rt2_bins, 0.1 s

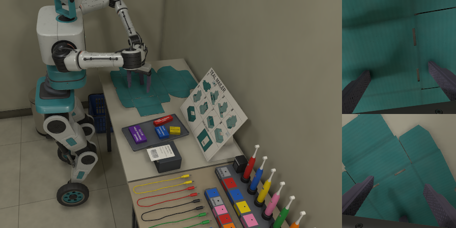R 422 -75 873, 3 2 -100, -84 54 -1, 103. L 457 111 816, 14 1 -99, -10 99 0, 120. Base. Camera 138 -1569 1997, 24 72 -65, 97 -24 9

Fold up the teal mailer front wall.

0 121 131 127 127 128 142 49 128 128 128 128 128 128 16 128 128 128
